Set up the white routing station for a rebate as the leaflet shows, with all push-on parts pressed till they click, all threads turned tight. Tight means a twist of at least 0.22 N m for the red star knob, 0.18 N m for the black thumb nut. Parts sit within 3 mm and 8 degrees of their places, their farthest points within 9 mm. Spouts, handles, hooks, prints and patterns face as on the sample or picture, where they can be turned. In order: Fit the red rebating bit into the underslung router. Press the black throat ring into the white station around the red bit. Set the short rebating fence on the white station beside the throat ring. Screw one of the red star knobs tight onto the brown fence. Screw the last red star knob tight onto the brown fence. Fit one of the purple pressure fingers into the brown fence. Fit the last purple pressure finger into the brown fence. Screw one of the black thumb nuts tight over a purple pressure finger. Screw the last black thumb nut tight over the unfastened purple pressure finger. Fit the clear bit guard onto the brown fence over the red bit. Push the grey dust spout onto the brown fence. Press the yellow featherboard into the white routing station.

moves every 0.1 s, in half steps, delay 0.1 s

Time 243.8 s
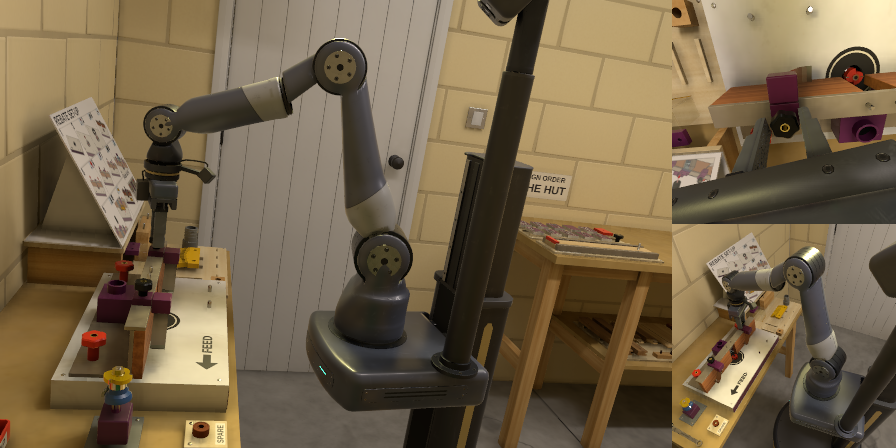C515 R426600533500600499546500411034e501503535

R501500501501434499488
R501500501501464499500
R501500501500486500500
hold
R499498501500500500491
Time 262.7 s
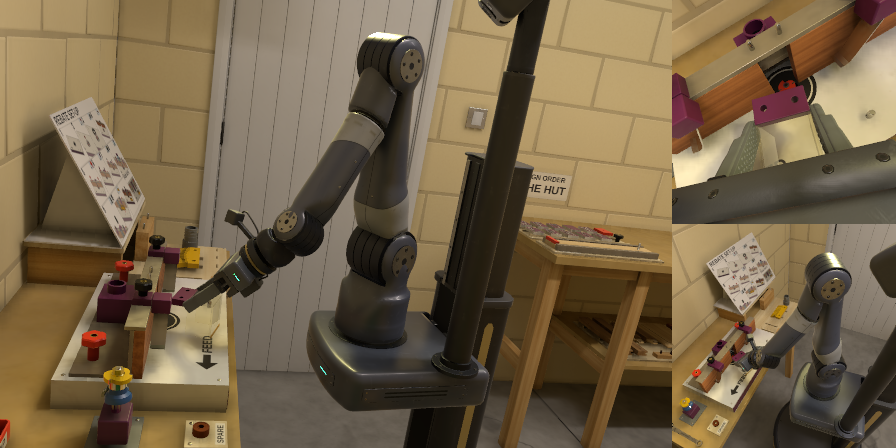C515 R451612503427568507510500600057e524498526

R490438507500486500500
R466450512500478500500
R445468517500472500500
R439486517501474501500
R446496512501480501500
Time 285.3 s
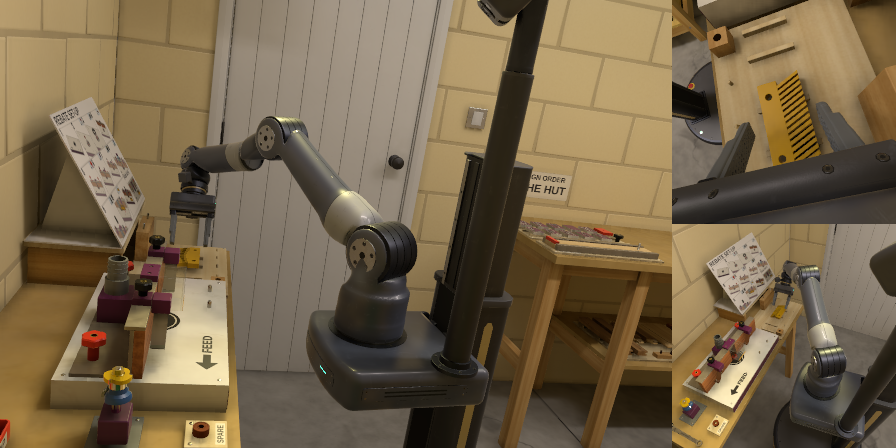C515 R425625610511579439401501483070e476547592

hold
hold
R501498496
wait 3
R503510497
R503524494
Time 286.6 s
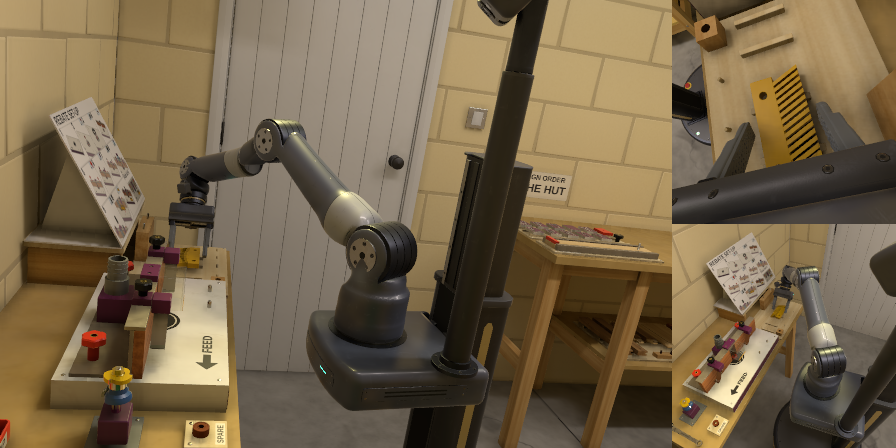C515 R425632608511579439401501483070e475548592

hold
hold
R501498499500500500460
R501498499500500500460
R501498499500500500460
R501498499500500500460
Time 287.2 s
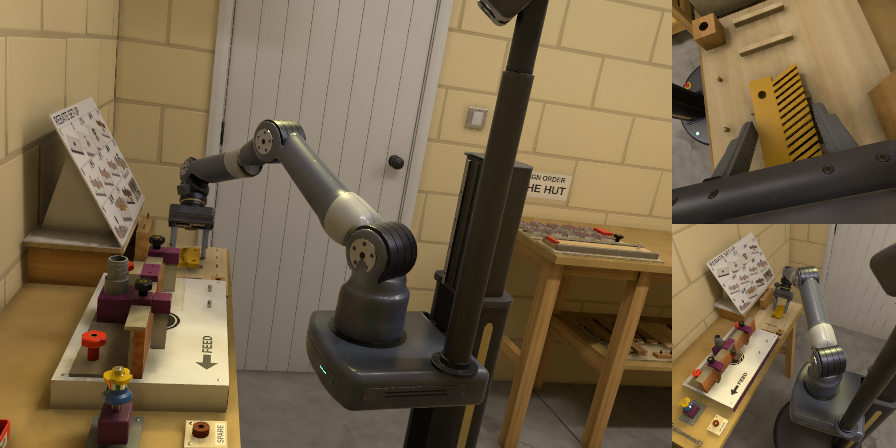C515 R425632608511579439401501483059e475549592

R501498499500500500490
R501498499500500500490
R501498499500500500490
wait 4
R501480499
R503462497
R507448487
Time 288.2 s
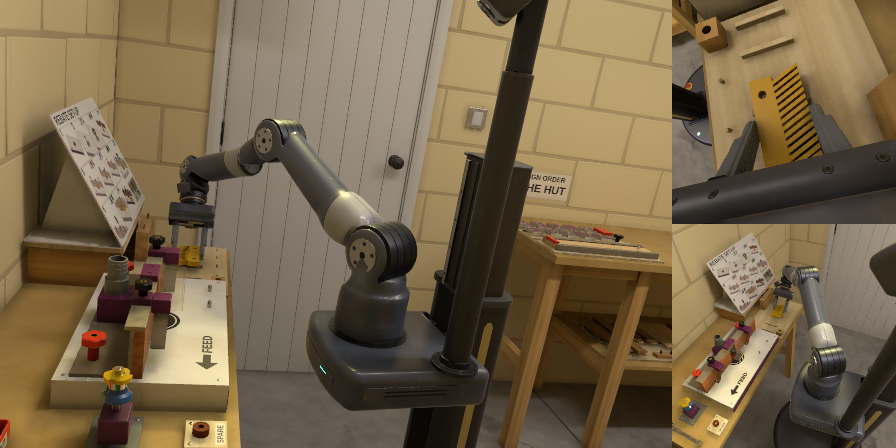C515 R425630608511579439401501483057e475548592

R512444470
R523456444
R532472420
R536482407
R539486402
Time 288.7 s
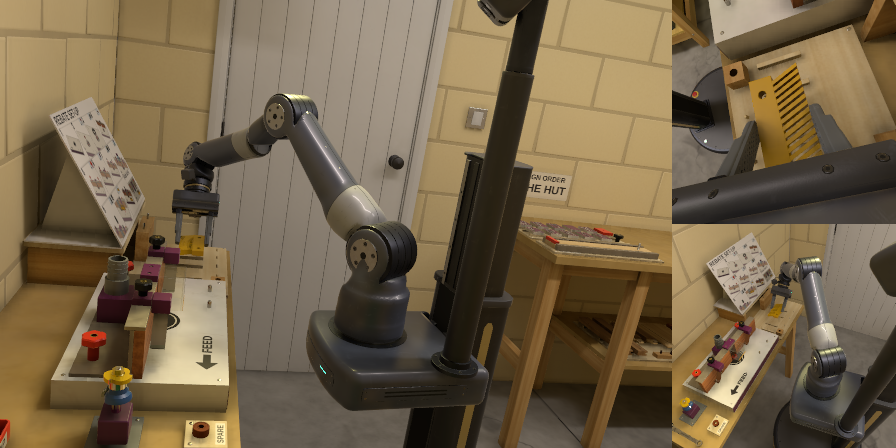C515 R430619595511579439401501483057e480533584

R539488402
R539488402
R539488402
R539490402
R538490400
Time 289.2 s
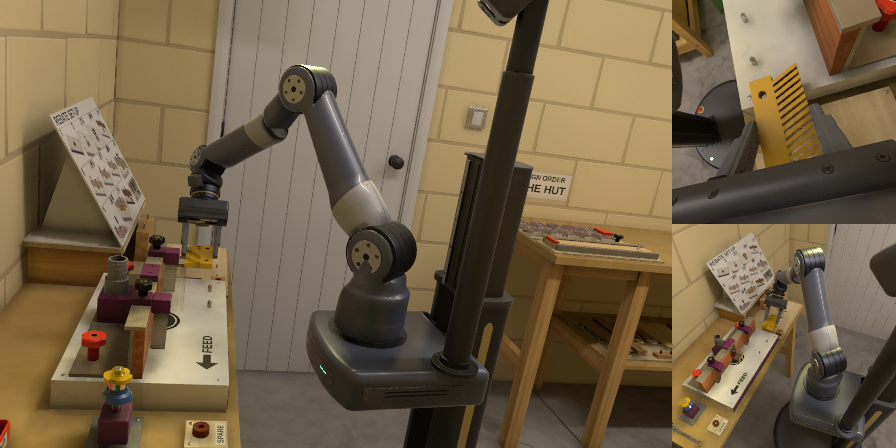C515 R441616568511579439401501483057e487517569

R535492403
R529498409
R524504418
R517510430
R510512443500500500500
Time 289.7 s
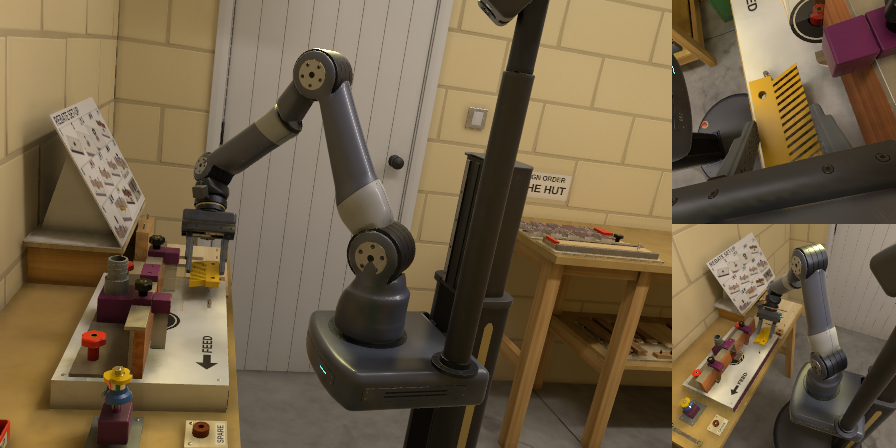C515 R449616543511579440401501483057e494508555

R506510456
R504506470
R503504486
hold
hold
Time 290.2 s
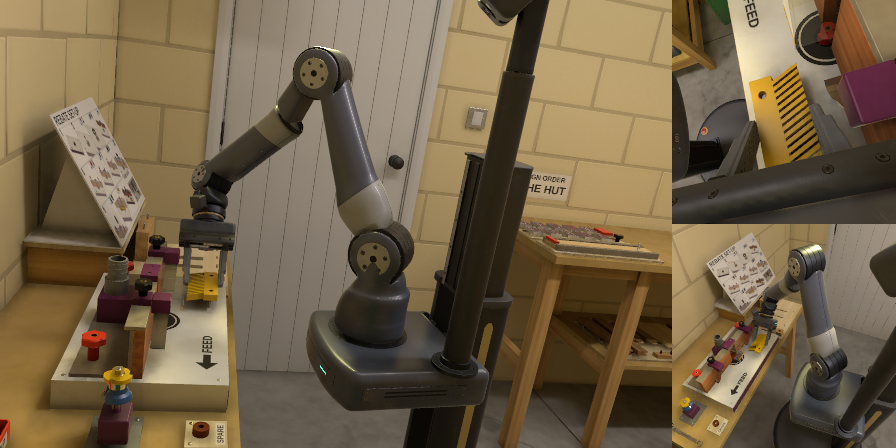C515 R450619534511579440401501483057e494507551

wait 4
R500500503
hold
hold
hold
R500502497
R501506496
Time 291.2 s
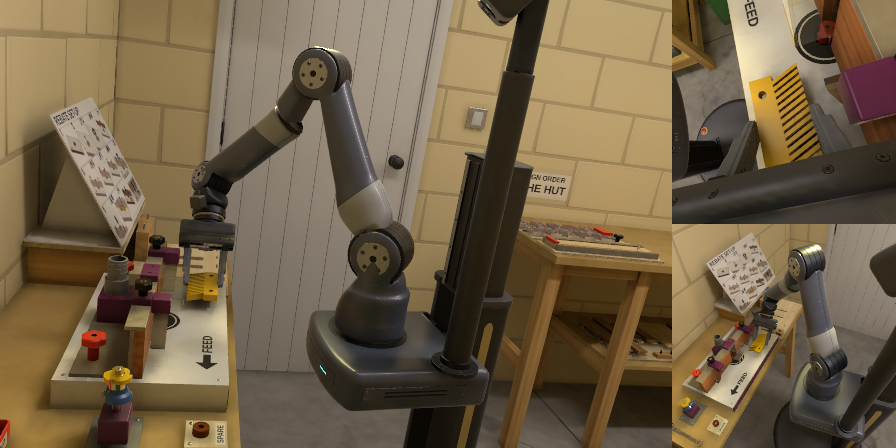C515 R450619535511579440401501483057e494508551

R501510499
R500512500
R500516500
R501518499
R503516500
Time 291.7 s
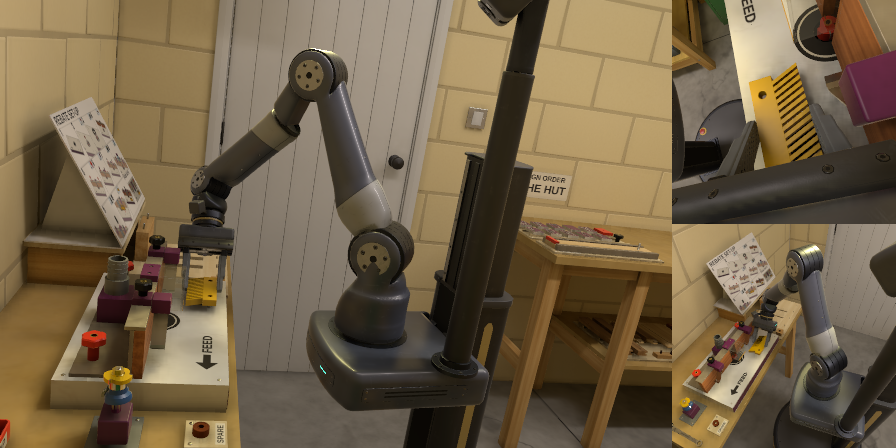C515 R449622534511579440401501483057e492509552

R501512501
R501512501
R501516501
R501522501
R501524501
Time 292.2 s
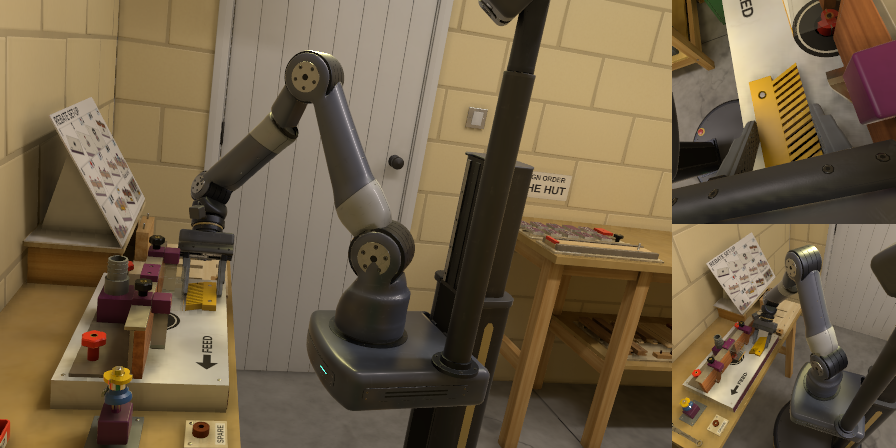C515 R450624534511578439401501483057e490510553

R501524501
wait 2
R500516500
R501508501
R501502501
R501498501
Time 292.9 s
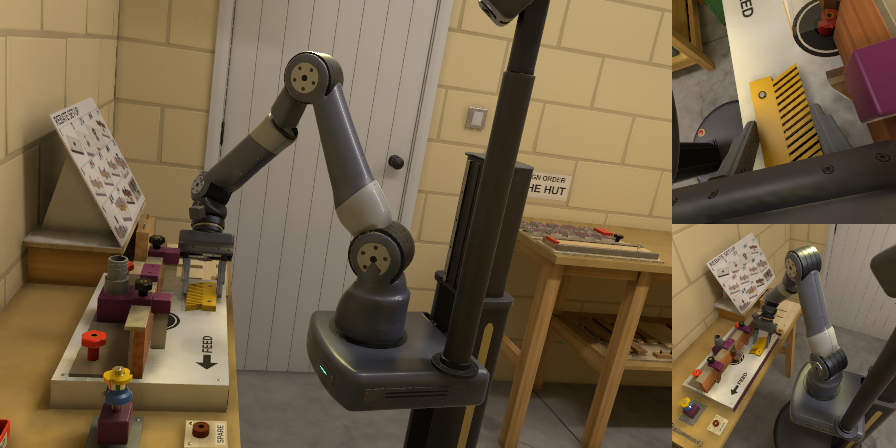C515 R450624534511578439401501483057e490510553

hold
hold
R501498501503500500512
hold
hold
hold
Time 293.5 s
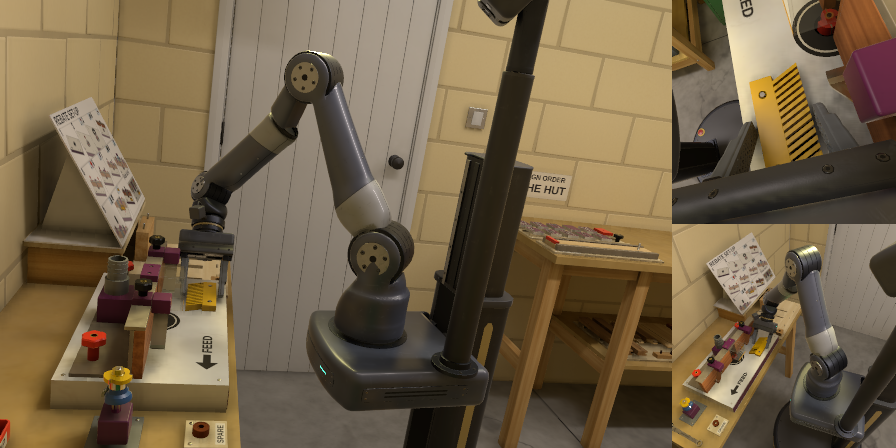C515 R450624534511578439401501483068e490510553

R500492506
R497480514
R496470524
R495460531
R494454541
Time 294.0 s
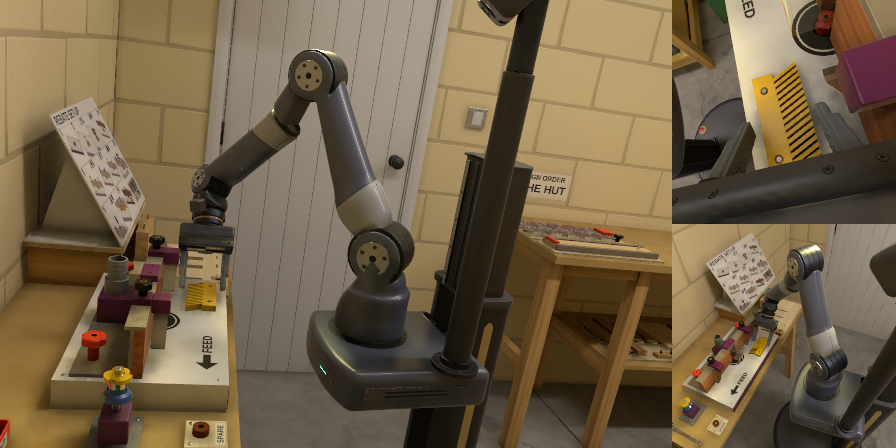C515 R449620537511579440401501483069e493509553

R495450551
R495454559
R497462561
R497470558
R498476548
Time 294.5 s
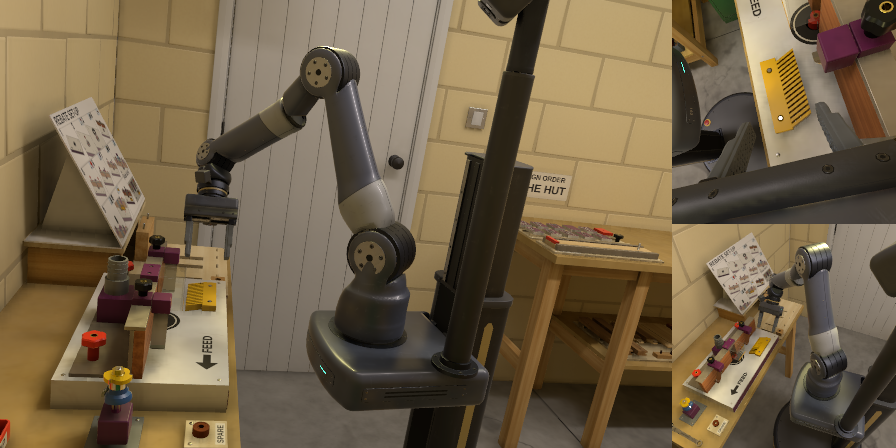C515 R448608551511579439401501483069e498507556

R499482538
R501486528
R500490517
R499496507
hold
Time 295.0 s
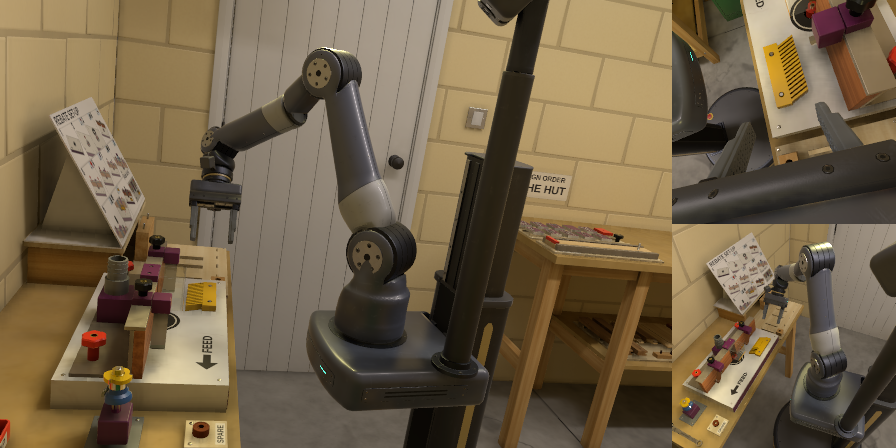C515 R447603561511579439401501483069e498507560

hold
hold
hold
hold
hold
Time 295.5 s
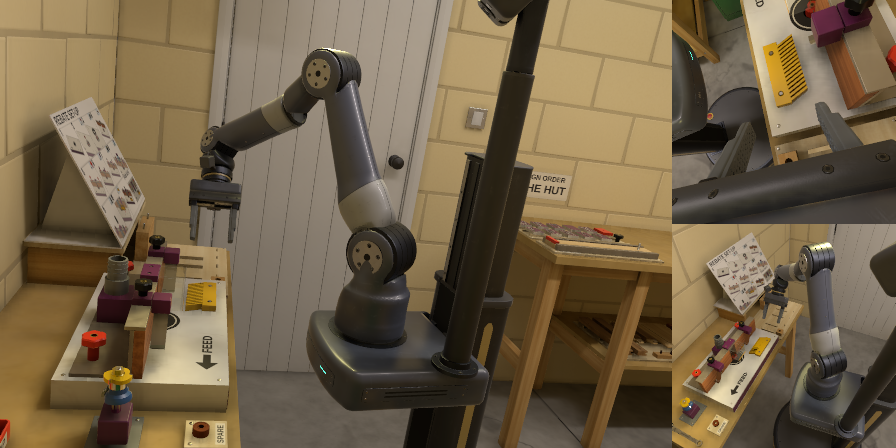C515 R447603561511579439401501483069e498507560

hold
hold
hold
hold
hold
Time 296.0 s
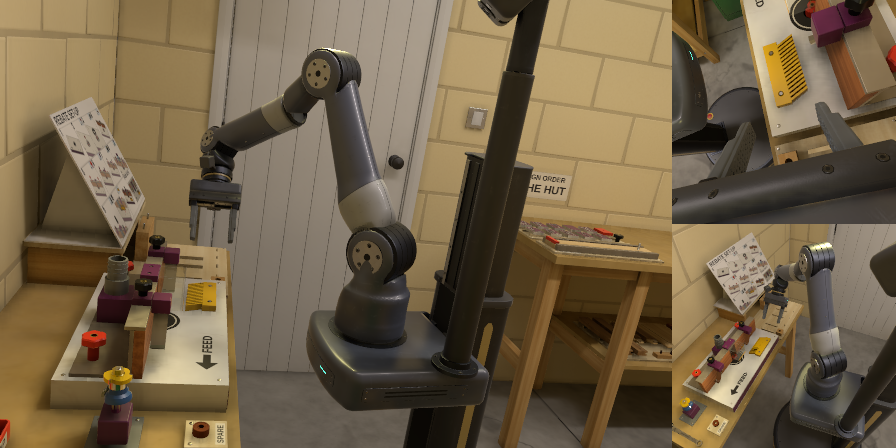C515 R447603561511579439401501483069e498507560

done
